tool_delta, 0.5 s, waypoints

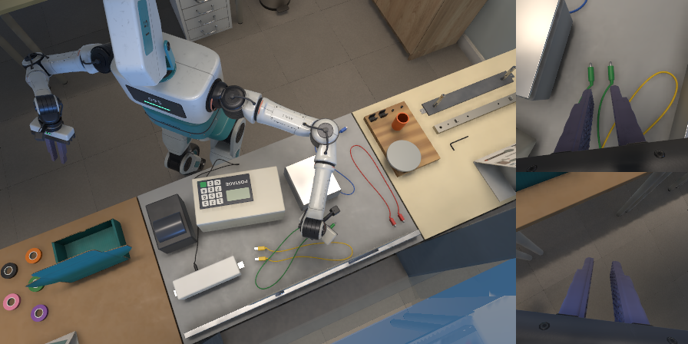R -759 1248 510, -26 90 -35, -95 -18 25, 24. L 225 1351 275, 29 93 23, 73 -6 -69, 25. Base. Camera 1458, -1 94 34, 100 1 0

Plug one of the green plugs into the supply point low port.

R499500499500500500500 L515519557503507511500 B500500500
